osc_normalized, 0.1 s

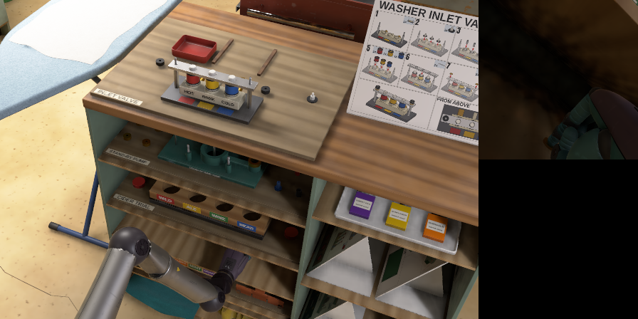R 723 -194 328, 66 -7 -75, 75 -7 66, 0, tips 21 44 80, 17 50 125, 7 44 75, -10 40 66, -22 39 60. Base. Camera -413 -505 1856, 71 19 -68, 29 -96 3

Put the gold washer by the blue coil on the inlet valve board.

[-0.053, 0.003, 0.005, 0.000, 0.000, 0.000, 1.00, 0.000, 0.000, 0.000, 0.000, 0.000, 0.000, 0.000, 0.000, 0.000, 0.000, 0.000, 0.000, 0.000, 0.000, 0.000, 0.000, 0.000, 0.000]
